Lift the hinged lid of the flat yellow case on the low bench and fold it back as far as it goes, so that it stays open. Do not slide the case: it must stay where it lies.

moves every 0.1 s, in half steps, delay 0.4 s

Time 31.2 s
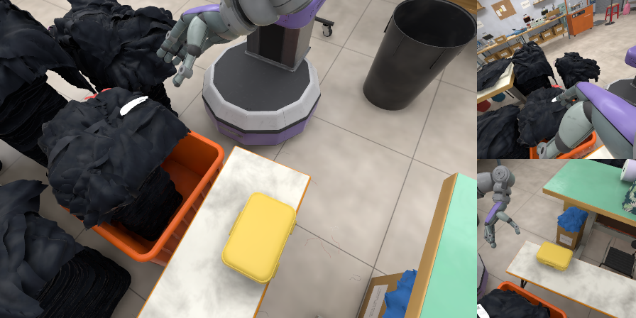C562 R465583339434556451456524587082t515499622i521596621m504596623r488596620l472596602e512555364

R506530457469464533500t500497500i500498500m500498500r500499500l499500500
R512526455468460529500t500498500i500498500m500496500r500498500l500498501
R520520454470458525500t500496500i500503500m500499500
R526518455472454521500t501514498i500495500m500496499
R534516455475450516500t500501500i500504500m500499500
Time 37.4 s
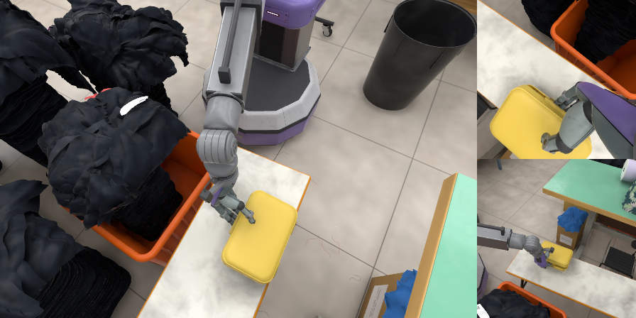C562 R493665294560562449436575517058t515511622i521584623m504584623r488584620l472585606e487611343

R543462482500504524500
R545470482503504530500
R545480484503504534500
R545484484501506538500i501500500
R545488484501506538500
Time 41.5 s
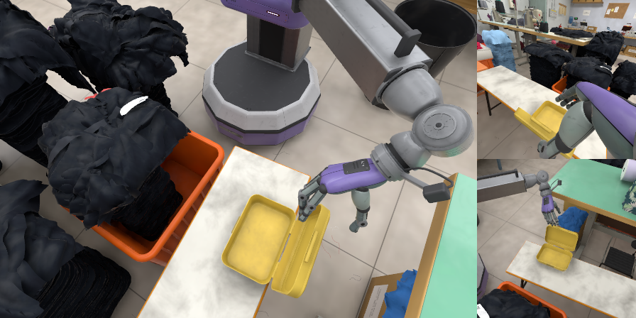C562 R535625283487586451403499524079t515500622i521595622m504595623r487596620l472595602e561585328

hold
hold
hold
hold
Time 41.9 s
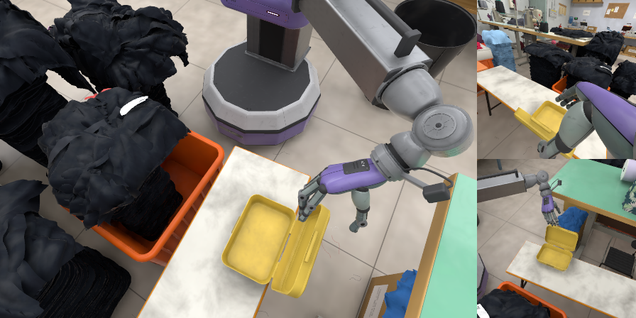C562 R535625283487586450403499524079t515500622i521595622m504595623r487596620l472595602e561585328

hold
hold
hold
hold
hold
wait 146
done
